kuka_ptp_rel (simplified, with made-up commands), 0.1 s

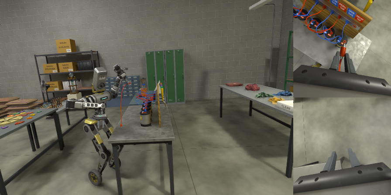R joints 117 63 -125 135 -113 93 -50, 363 -322 903, 25 -43 -87, -87 -50 0, 36. L joints 152 12 -107 73 -63 114 -80, 406 111 1277, 32 38 -87, 77 -64 0, 15. Torso joints 352. Base. Camera 1610 -1387 1500, -53 82 -21, 85 53 -7

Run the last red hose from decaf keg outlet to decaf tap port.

L: PTP_REL {A1 0.02, A2 0.09, A3 0.00, A4 0.08, A5 -0.01, A6 0.00, A7 -0.01}
L: GRIP(0.1)
SET_base({forward 0.4, left 0.0, turn_left -0.22})
